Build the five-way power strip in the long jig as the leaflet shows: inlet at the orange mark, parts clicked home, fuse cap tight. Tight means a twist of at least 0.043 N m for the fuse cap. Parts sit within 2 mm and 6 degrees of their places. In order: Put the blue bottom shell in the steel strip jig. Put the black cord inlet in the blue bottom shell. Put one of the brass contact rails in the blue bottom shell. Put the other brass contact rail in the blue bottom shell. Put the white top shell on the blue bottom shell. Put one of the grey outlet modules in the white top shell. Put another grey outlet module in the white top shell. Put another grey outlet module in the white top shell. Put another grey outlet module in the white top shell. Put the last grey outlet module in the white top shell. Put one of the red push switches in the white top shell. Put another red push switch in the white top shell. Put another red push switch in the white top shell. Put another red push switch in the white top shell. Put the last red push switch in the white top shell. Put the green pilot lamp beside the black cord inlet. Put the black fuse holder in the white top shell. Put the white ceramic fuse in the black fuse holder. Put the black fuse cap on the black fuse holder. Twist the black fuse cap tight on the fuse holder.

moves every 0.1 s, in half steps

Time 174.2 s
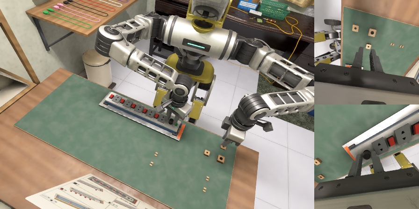C551 R533665360500600500418500557026e469593388 L580652331500600500459500409018e648601354

R500500500500396500500
R500500500500396500500
R500500500500394500500
R500500500500394500500e498506500
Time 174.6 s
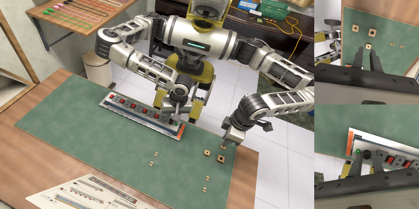C551 R533665360500600500402500481026e468596388 L580652331500600500459500409018e648601353

R500500500500396500500
R500500500500420500500
R500500500500460500500
hold
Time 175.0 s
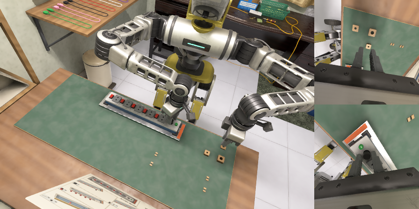C551 R533665360501600500428500431026e467597388 L580652331500600500459500409018e648601353

hold
R500500500500502500489
hold
hold
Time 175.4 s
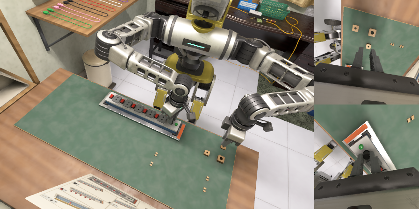C551 R533665360500600500428500431018e467597388 L580652331500600500459500409018e648601354

hold
R500500500500500500496
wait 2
R500502500
R500502500500506500500
R500502500500544500500
R500502500500586500500e504488500
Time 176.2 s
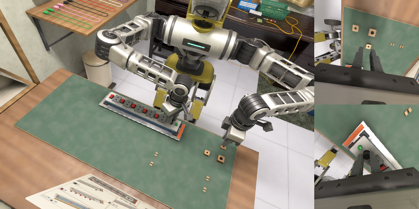C551 R533665360500600500419500442018e467597388 L580652331500600500459500409018e648601354

R500502500500604500500
R500502500500608500500
R500502500500608500500
R500502500500608500500
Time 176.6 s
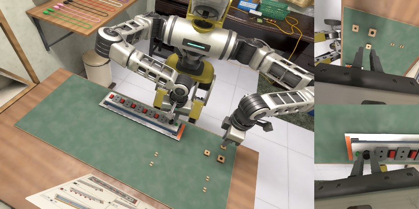C551 R533665360500600500404500528018e468595388 L580652331500600500459500409018e648601353

R500502500500608500500e506484501
R500502500500608500500
R500502500500608500500
R500502500500608500500
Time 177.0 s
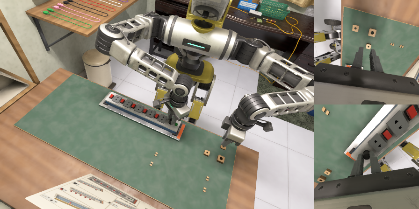C551 R533665360500600500455500589018e469592388 L580652331500600500459500409018e648601354

R502502500500608500500
R502502500500608500500e506486501
R502502500500608500500
R502502500500608500500
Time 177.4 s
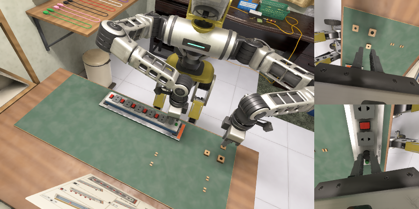C551 R533665360500600500535500594018e470589388 L580652331500600500459500409018e648601353

R500502500500608500500e506482503
R500502500500608500500
R500502500500608500500
R500502498500608500500
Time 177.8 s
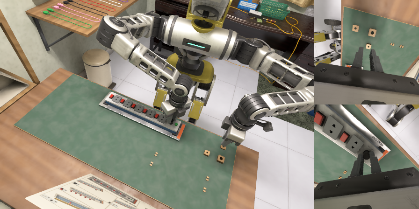C551 R533666360500600501592499539018e471586389 L580652331500600500459500409018e648601353

R500502498500608500500
R500500498500608500500e514476503 L500500500
R500500498500608502500
R500500498500608502500
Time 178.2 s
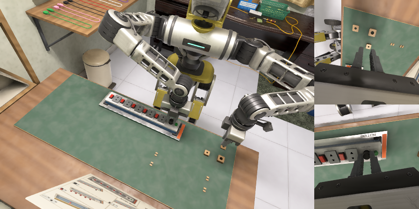C551 R533666360500600501591500459018e474581389 L580652331500600500459500409018e648601354

R500500498498608500500
R500500498498606500500
R500500500500606502500
R500500500500608500500
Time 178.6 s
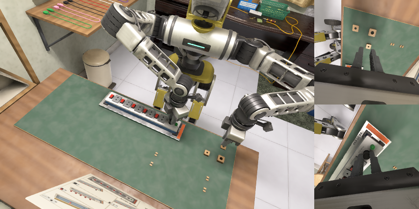C551 R533666360500600500533500406018e477577390 L580652331500600500459500409018e648601354

R500500500500608500500e523470508
R500500500500600500500
R498500500500562502500
R498500500500522500500
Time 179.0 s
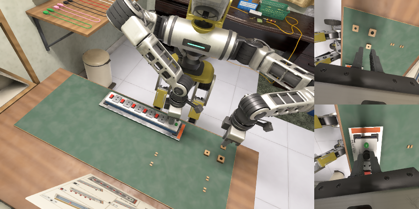C551 R533666360500600500476500403018e481571392 L580652331500600500459500409018e648602354

hold
hold
R500500500500500502510
R500500500500500502508
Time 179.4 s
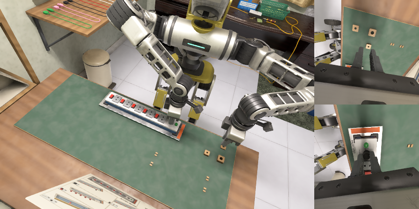C551 R533666360500600500475500403028e481571392 L580652331500600500459500409018e648602354

hold
hold
R500500500500476500500
R500500500500432500500
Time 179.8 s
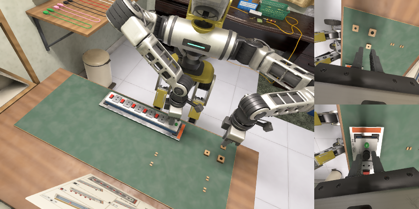C551 R533666360500600500489500401026e481572391 L580652331500600500459500409018e648602353

R500500500500402500500
R500500500500394500500
R500502500502392500500
R500502500502392500500
